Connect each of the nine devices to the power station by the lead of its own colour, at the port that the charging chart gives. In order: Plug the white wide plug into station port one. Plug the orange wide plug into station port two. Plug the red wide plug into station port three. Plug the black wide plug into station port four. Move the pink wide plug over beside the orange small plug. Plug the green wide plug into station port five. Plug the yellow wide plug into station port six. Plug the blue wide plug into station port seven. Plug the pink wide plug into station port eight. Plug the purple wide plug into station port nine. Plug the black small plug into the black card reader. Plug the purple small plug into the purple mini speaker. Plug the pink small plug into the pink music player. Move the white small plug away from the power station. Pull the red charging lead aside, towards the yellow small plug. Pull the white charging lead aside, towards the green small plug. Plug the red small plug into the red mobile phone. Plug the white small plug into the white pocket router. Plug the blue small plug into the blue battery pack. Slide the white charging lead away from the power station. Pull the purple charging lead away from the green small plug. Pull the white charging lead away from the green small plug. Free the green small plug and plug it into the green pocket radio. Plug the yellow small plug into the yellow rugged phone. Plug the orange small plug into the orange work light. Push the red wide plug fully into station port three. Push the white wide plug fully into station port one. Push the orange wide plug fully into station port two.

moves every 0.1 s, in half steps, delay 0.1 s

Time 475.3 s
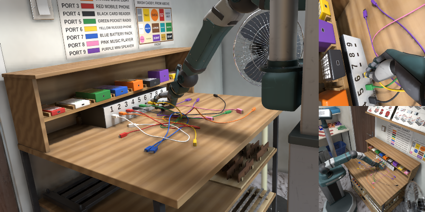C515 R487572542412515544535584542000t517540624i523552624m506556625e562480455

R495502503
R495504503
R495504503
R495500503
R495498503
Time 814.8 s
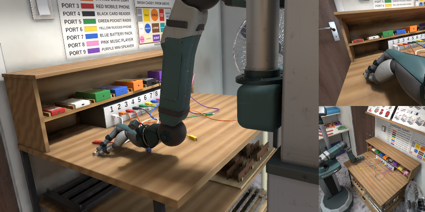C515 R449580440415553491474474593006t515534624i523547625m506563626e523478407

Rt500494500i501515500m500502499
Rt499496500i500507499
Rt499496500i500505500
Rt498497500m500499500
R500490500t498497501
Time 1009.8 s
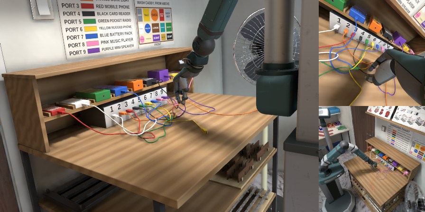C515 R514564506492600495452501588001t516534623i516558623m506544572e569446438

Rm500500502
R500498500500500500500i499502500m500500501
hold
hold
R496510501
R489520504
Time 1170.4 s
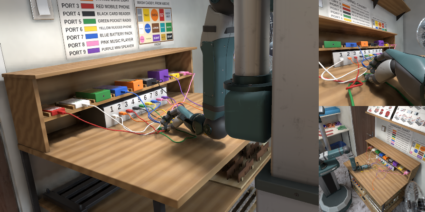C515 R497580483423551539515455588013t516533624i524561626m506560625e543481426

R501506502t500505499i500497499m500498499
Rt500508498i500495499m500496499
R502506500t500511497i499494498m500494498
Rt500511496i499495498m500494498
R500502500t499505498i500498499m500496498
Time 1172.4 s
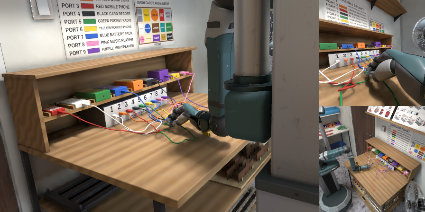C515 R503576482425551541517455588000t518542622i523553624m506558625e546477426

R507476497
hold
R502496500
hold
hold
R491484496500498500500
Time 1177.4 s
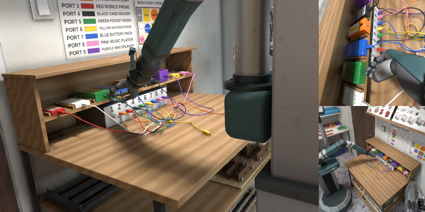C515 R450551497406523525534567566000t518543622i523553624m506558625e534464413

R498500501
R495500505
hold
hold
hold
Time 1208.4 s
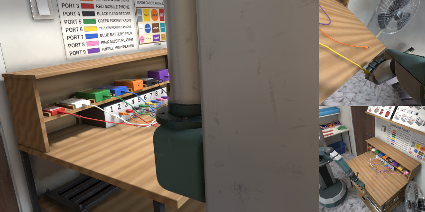C515 R599577488492599507538497592005t515534624i524555626m506553625e580464395

R505498497
hold
Rt500514496
hold
hold
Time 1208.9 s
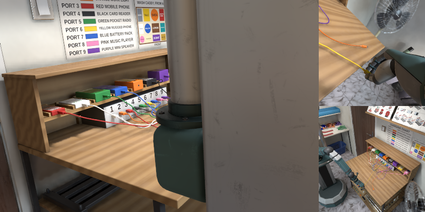C515 R600577487492599507538497592005t515534624i524555626m506554625e580464395

hold
hold
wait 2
R487494495500498500500
R471488491500496500500
R454480485500494500500
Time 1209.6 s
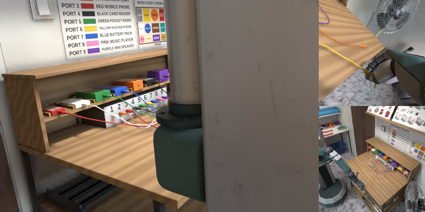C515 R598576487492599507537497593005t514534624i524555626m506554625e579462395

R443474481500492500500
R434474476500490500500
R428474473500488500500
R426478464500488500500
R423482453500488500500
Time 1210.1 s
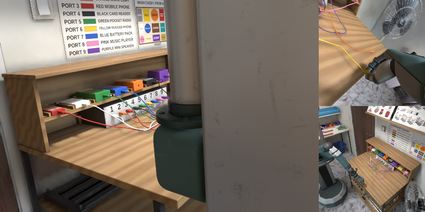C515 R582570481491599507529496596005t514534624i524555626m506554625e571452391

R418486446500488500500
R415488443498486500500
R415490441498486500500
R415490441498484501500
R413492443500484502500
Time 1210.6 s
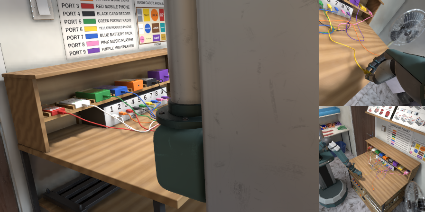C515 R562566466491599506517496598005t514534624i524555626m506554625e562442384

R410496444500482500500
R410500446498482500500
R413500449498482501500
R430500457500486502500
R448500467500490500500
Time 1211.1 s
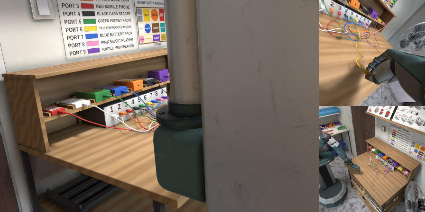C515 R540566452490599504502496600005t514534624i524555626m506554625e553437379

R471502483500494500500t502514495
R487500495
hold
hold
hold
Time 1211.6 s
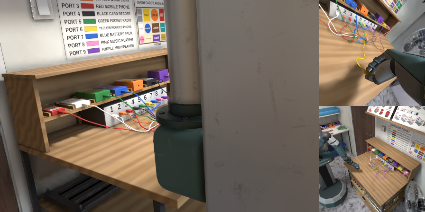C515 R535566449490599504498496600005t515534624i524555626m506554625e551437378

hold
B503500500
B510500500
B521500500
B533500501
B544500501
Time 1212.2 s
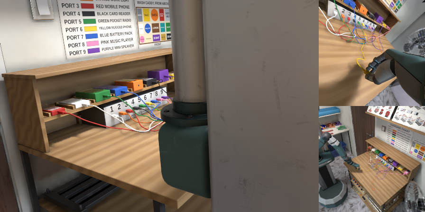C515 R539566454490599504498496600005t515534624i524555626m506554625e556437385

B553500501
B560500501
B565500501
B568500501
B569500501
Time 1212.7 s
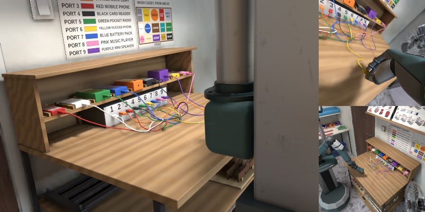C515 R557566477489599504498496600005t515534624i524555626m506554625e575437410

B568500501
B565500501
B559500501
R500500498500500500500 B551500501
B543500501
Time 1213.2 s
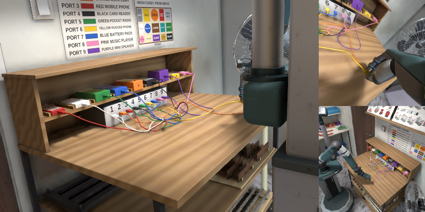C515 R577566504489599503498496600005t515534624i524555626m506554625e594437435

B533500501
B521500500
B509500500
hold
hold
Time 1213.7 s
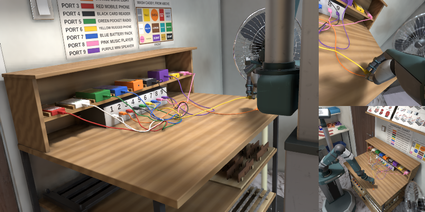C515 R584566514489599503497496600005t515534624i524555626m506554625e600437443

hold
hold
R488500481500496500500
R472500461500492500500
R457500437500488500500
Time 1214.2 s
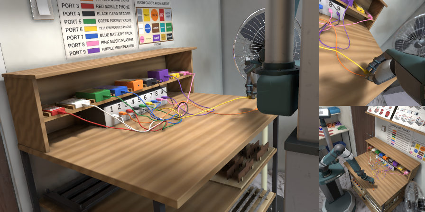C515 R582566511490599503496496600005t515534624i524555626m506554625e599436442

R446500422500484500500
R438500412500482500500
R435500411500480500500
R433500410500478500500
R430500412500476500500
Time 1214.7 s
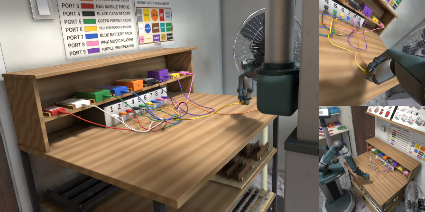C515 R568566490489599502480496598005t515534624i524555626m506554625e591431434

R427500415498476500500
R423500416498474501500
R421500418498472501500
R421500418500470500500
R421500418500470500500
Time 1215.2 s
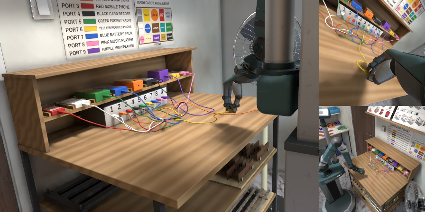C515 R550566469490599499458496591005t515534624i524555626m506554625e581429426

R422500420500472502500
R433500433498476501500
R450500451498482501500
R469500472
R487500487500496502500
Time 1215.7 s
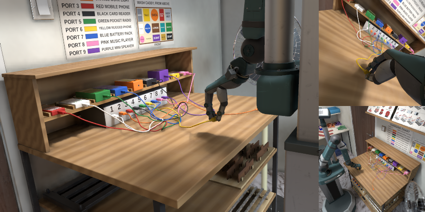C515 R535566453490599497440496580005t515534624i524555626m506554625e574429420

hold
hold
hold
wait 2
R498500500
hold
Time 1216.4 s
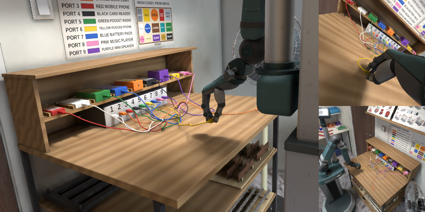C515 R534566452489599497439496579005t515534624i524555626m506554625e573429420

hold
hold
B503500500
B512500500
B526500501
B539500501
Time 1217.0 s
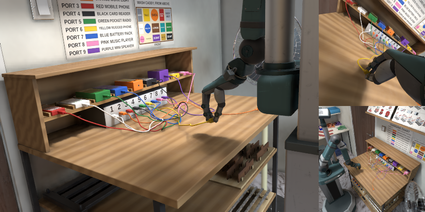C515 R535566453489599497439496579005t515534624i524555626m506554625e574429421

B550500500
B558500500
B563500500
B565500500
B564500500
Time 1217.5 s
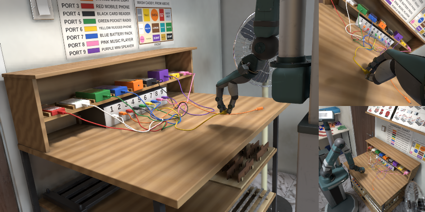C515 R553566477489599497439496579005t515534624i524555626m506554625e595429447

Rt503514495i499493497m500494497 B560500501
B553500500
B543500500
B530500500
B516500500
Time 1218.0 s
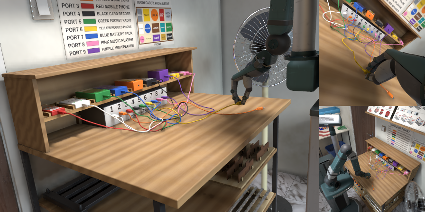C515 R570566499489599496439496579005t515534624i525555625m507554625e610429467

hold
hold
hold
hold
R496504499502490492500
